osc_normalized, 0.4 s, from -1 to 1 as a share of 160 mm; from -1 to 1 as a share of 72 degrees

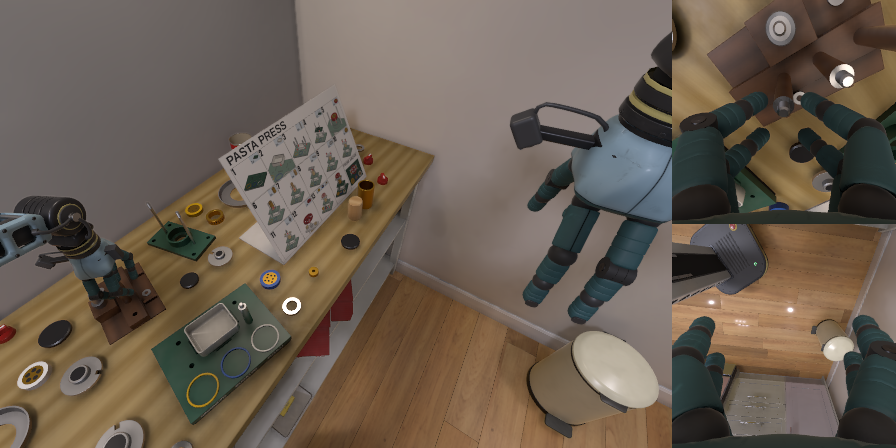R 302 -240 429, 0 0 -100, 88 -48 0, 112, tips 19 -66 131, 19 66 131, -19 66 131, -19 -66 131. L 507 452 86, 0 0 -100, 99 16 0, 26, tips 19 21 131, 19 -21 131, -19 -21 131, -19 21 131. Base. Head -4 48. Camera 133 -4 667, 67 -4 -74, -6 -100 0

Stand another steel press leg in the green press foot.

[0.000, 0.000, 0.000, 0.000, 0.000, 0.000, -1.00, 0.000, 0.000, 0.000, 0.000, 0.000, 0.000, 0.000, 0.000, 0.000, 0.000, 0.000, 0.000, -0.001, -0.001, -0.002, 0.000, 0.000, 0.000, 0.71, 0.000, -0.047, 0.000, 0.000, 0.028, 0.000, 0.000, 0.034, 0.000, 0.000, -0.034, 0.000, 0.000, 0.000, 0.000, 0.000, 0.000]
